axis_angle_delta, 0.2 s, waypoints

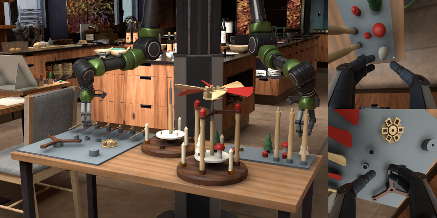R 278 -509 99, 7 0 -100, 100 5 7, 29, tips 0 -24 146, 12 22 147, -12 22 146. L 502 360 100, 9 -4 -100, -72 69 -9, 32, tips 0 25 145, 12 -24 146, -12 -24 146. Base. Camera 2119 -200 539, -98 1 -21, 1 100 -1

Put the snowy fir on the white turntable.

right position: 0.0 0.0 0.0; thumb: 0.0 0.0 0.0; index: 0.0 0.0 0.0; middle: 0.0 0.0 0.0
left position: -0.1 0.0 -1.5; gripper: 3.2; thumb: 0.0 0.0 0.0; index: 0.0 0.0 0.0; middle: 0.0 0.0 0.0
base: 0.0 0.0 0.0
